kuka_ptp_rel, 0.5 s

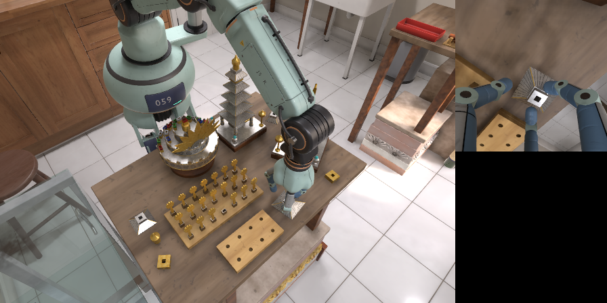R joints -10 55 67 -2 52 -7, 596 107 30, -4 -1 -100, 95 30 -4, 47, tips 0 -38 147, 24 14 147, -24 14 147. Torso joints 272. Base. Camera 856 -201 655, -57 31 -76, 51 86 -3

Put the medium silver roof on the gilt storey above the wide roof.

PTP_REL {A1 -0.02, A2 0.06, A3 -0.02, A4 0.00, A5 -0.04, A6 0.02}
GRIP(41.5)
SET_index({index_x -2.9, index_y -2.0, index_z 1.0})
SET_middle({middle_x 3.9, middle_y -1.8, middle_z 1.1})
